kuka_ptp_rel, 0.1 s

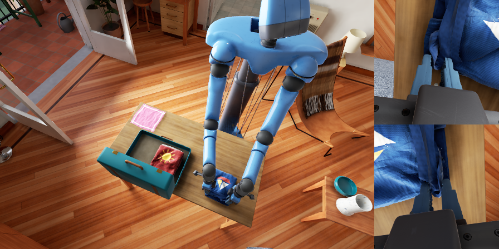R joints -7 32 69 6 -86 -74, 670 -123 35, 24 13 -96, 96 -17 22, 18. L joints -15 43 49 9 -76 -87, 701 16 35, 22 -21 -95, -95 17 -26, 18. Torso joints 634. Base. Camera 998 -238 1310, -52 -8 -85, -22 97 4

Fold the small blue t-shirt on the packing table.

R: PTP_REL {A1 0.16, A2 0.91, A3 -1.49, A4 0.16, A5 0.32, A6 -0.18}
L: PTP_REL {A1 0.02, A2 0.39, A3 -0.87, A4 0.09, A5 1.20, A6 -0.22}
